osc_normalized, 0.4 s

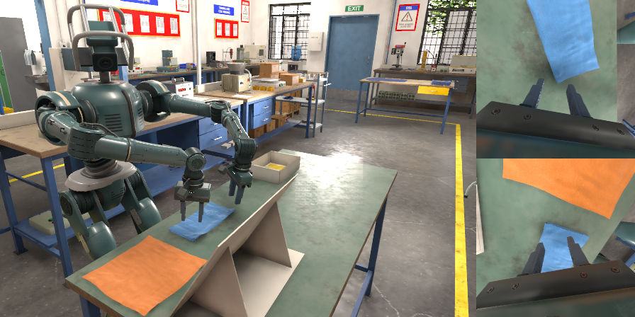R 497 -83 77, -9 0 -100, -86 -51 7, 45. L 535 121 77, -20 0 -98, -83 53 17, 45. Base. Camera 1119 -814 621, -49 80 -33, 85 52 1

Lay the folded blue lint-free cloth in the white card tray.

[-0.229, 0.051, -0.002, 0.024, -0.083, 0.455, 0.05, 0.007, -0.050, 0.000, -0.094, 0.003, -0.438, 0.06, 0.000, 0.000, 0.000]
